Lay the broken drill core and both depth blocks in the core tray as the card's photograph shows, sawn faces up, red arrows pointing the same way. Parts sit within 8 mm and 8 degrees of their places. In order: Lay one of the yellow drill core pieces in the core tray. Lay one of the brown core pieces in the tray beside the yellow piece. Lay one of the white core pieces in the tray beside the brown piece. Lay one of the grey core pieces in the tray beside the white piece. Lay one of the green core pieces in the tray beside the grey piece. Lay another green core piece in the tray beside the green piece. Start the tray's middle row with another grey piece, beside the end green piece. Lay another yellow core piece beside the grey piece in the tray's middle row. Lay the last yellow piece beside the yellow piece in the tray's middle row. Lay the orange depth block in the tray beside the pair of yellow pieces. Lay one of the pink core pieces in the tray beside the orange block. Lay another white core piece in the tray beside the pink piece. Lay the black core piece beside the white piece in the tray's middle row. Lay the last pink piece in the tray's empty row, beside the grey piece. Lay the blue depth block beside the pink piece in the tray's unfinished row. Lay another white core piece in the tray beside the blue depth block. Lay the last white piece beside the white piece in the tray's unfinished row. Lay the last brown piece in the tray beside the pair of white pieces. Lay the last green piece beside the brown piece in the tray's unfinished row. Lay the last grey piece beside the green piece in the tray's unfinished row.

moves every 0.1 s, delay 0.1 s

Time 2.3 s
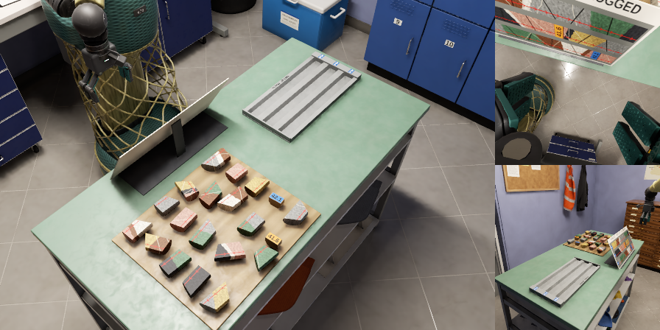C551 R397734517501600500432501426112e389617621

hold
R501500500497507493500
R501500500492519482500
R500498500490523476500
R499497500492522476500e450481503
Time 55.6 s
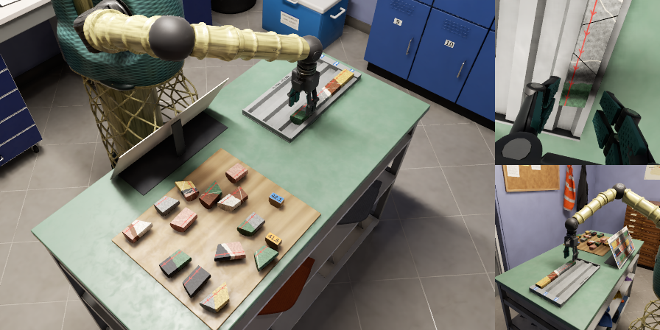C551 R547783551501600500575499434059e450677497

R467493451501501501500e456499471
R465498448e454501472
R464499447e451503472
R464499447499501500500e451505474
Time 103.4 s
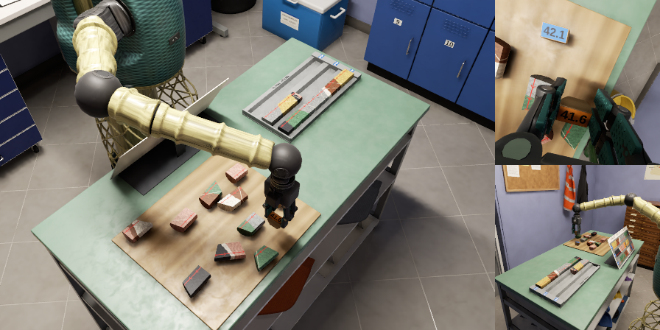C551 R522778436500600500579500439043e409695468

R514498564e508488506
R513499565e512489507
R513500565501501500500e515488509
R514500565e518489510
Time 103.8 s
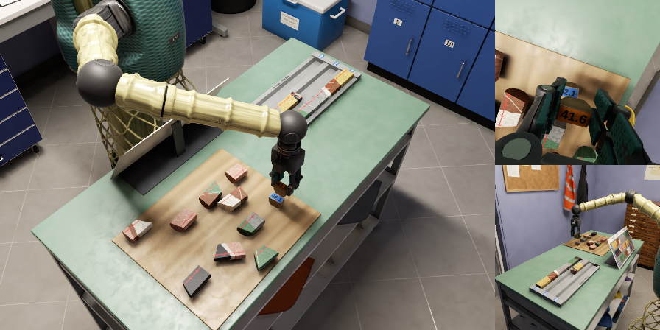C551 R528776467500600499578499438043e413688471

R514500566e521489512
R514500565501501500500e523489513
R514499565e525490514
R514499565e527490516
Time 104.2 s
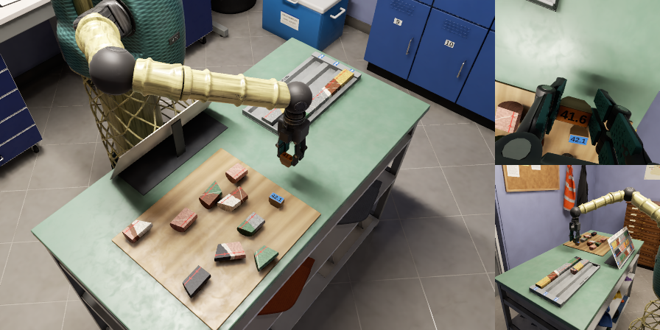C551 R534777495500600499577499436043e423682477

R513500566e529490519
R513500565501501500500e530491520
R513500564e531492522
R514500564501501500500e533492525
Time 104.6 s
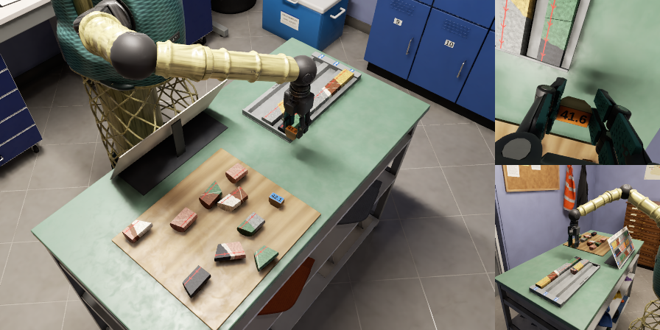C551 R539777521500600500577500436043e433679484

R514500564e534493527
R513500564500501500500e534494528
R513501565e534495530
R513504564e535497533
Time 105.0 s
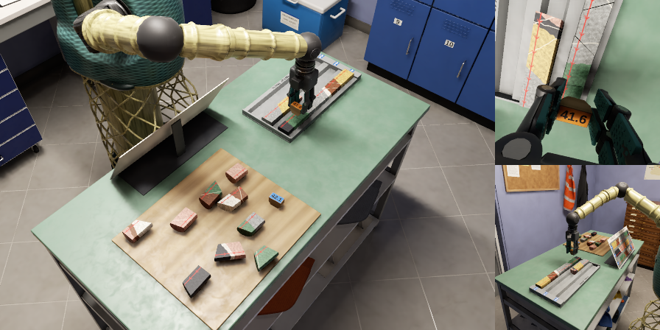C551 R546777553500600499576500435043e451675500

R513508563501501500500e535499534
R512512557e532502532
R510513548e528505528
R507512533e519506519
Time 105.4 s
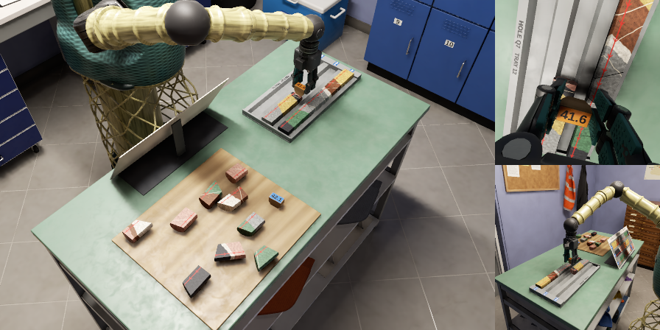C551 R551780576499600500575500434043e463675511

R504511518e511505511
R501516507e508508504
R500522502e507511500
R500520500e505509500
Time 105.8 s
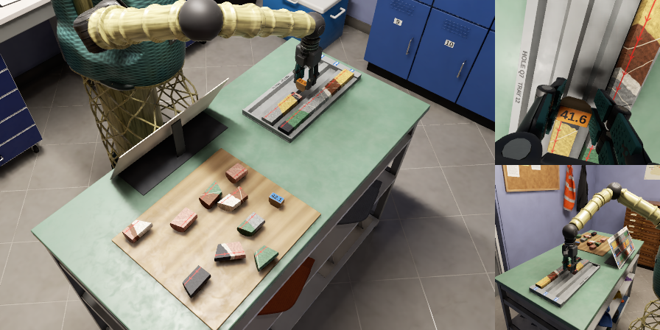C551 R553788586500600500575500434043e471679517

R500514499e503506500
R499506500e501503500
R499501500e500501500
hold
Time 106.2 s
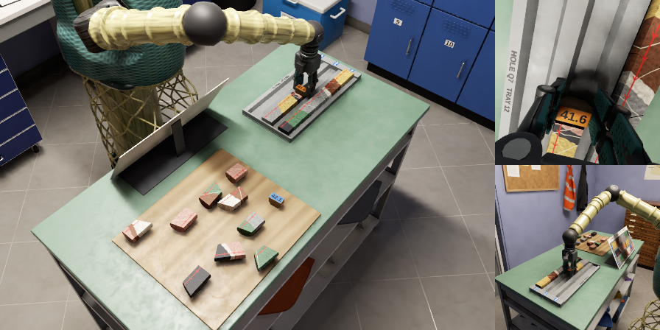C551 R553793586500600500575500434043e471681518

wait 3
R500500499
hold
hold
R499500500
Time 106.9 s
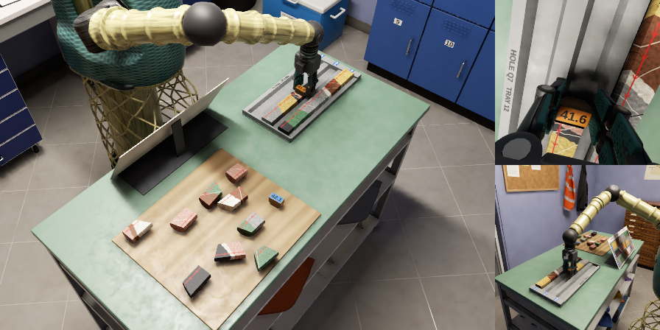C551 R553793586500600500575500434043e471681517

hold
hold
R497503497
R495506494500499500500
R495507494
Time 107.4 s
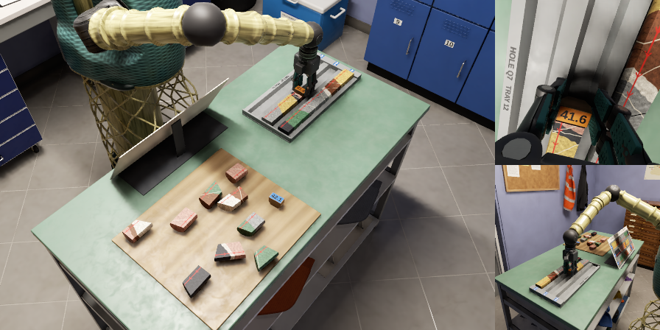C551 R551794584500600500575500434043e471681516

R497505497500499500512
R499503499
hold
hold
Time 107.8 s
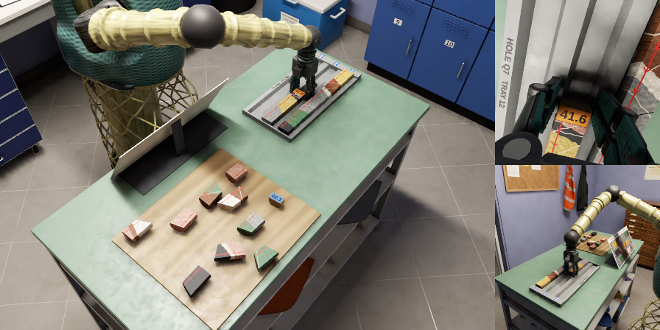C551 R551796583500600500576500435055e470681515

R500498500
R500488501
R499477500499500500505e493489498
R494472492e486487491
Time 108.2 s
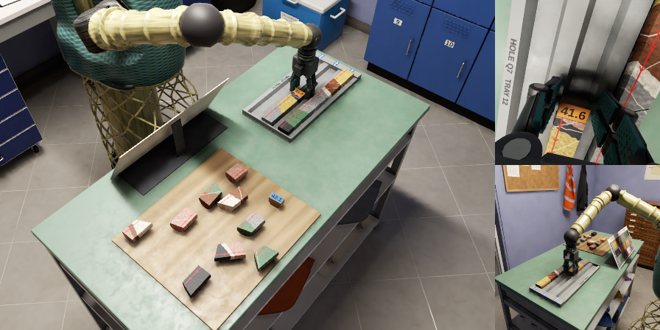C551 R551791583500600500576500435055e469679515

R488472483500500500500
R479476469
R471481458e460488467
R466489451500499500500e456494462
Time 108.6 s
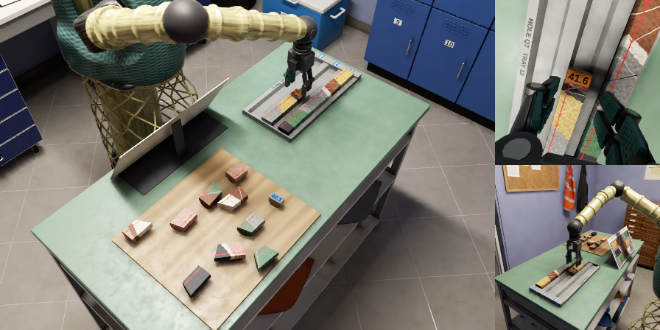C551 R542780571500600500576499435060e455672505

R464497448e454498462
R463500447500499501500e452500464
R463501447e451502466
R463499447e449503468
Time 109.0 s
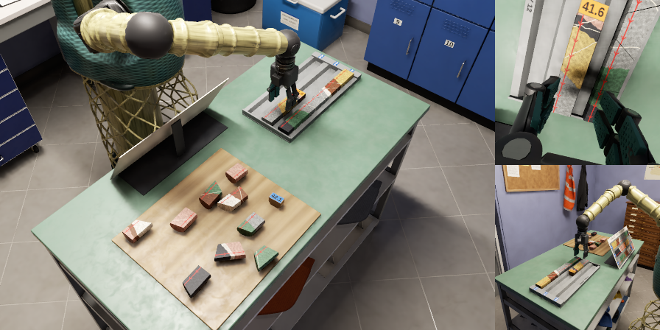C551 R526779548501600500577500436060e434672489

R463500447e448505470
R463500448500499501500e447507473
R463500447e446508475
R463500446499499500500e445510478
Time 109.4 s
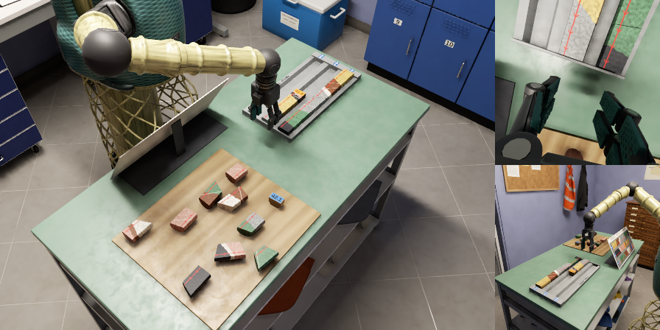C551 R509779525500600501578500437060e410675476

R463500447499499500500e445511481
R463500447e446514484
R464500447e446515486
R463500447499499501500e447517489
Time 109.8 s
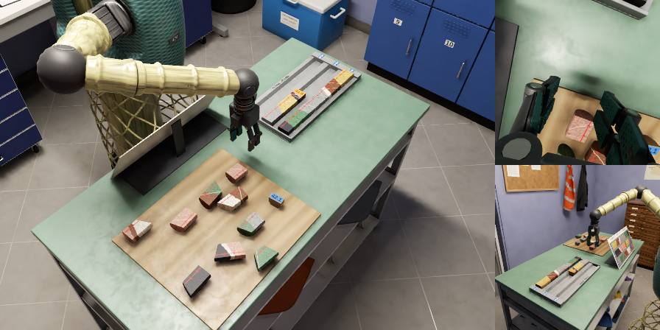C551 R493779501501600501578500438060e385681468

R463500447e447518491
R463499447e450519494
R463500446e451521496
R463500446499499501500e453522498
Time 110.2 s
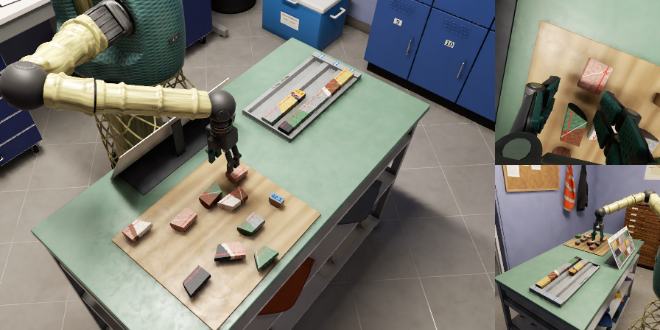C551 R479779481501600500579500438060e367688465

R463501447e457523499
R464503447e459522501
R465505448e464523502
R468507453499499501500
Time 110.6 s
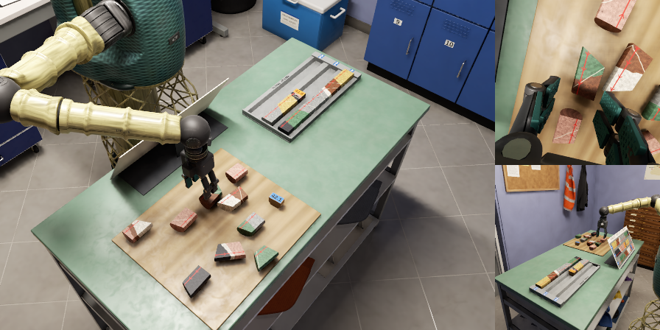C551 R461781455501600501579500439060e343701465

R472508460
R481507472
R490506484
R496503494
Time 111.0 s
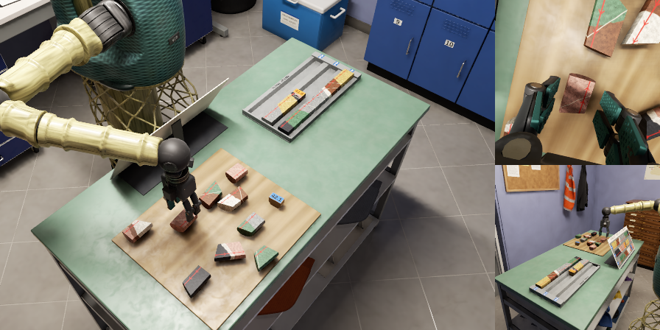C551 R452784442500600501580500440060e336707466

hold
hold
hold
R501510500
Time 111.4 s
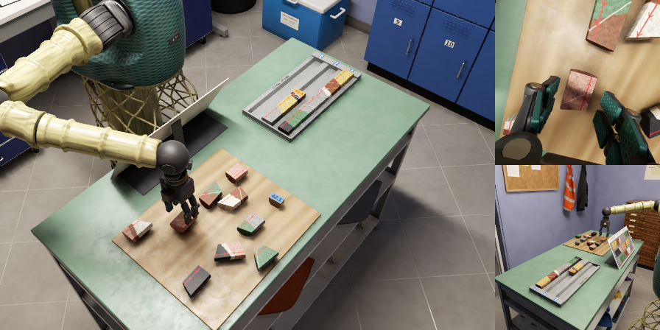C551 R451784442500600500580500440060e336707466

R502519501
R502521502
R501517501
R499513501
